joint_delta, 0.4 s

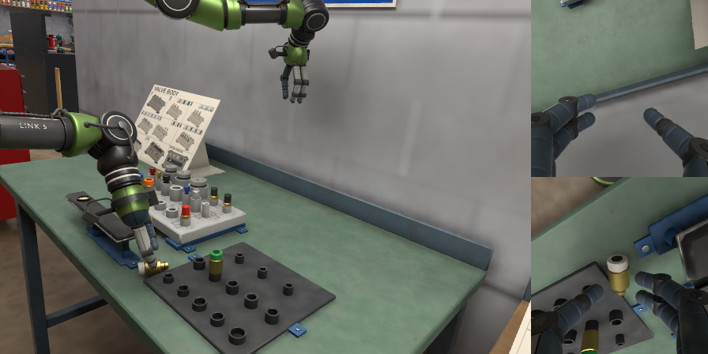R joints -37 -16 98 -38 -87 -53, 363 -105 41, 26 12 -96, -17 98 8, 34, tips 0 -26 146, 12 25 147, -12 25 147. L joints 1 55 42 -40 -101 -87, 744 301 312, 0 0 -100, -17 99 0, 53, tips 0 36 146, 12 -34 147, -12 -34 147. Torso joints 837. Base. Camera 400 -798 440, 24 92 -32, 97 -23 9

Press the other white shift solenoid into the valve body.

R495507472495512517501t500500500i500500500m500500500 L500500500500500500501t500501500i500500500m500499500 B500500500
